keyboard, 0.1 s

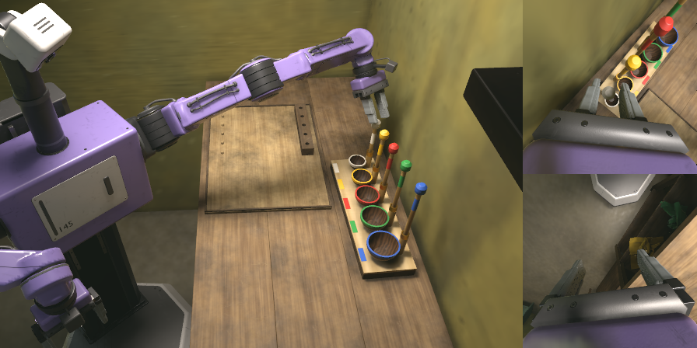R -369 876 443, 0 100 0, 73 0 68, 94. L 336 826 1078, 33 82 -47, -82 0 -58, 36. Base. Camera 1058, 0 70 71, 100 0 0

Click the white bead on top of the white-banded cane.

-
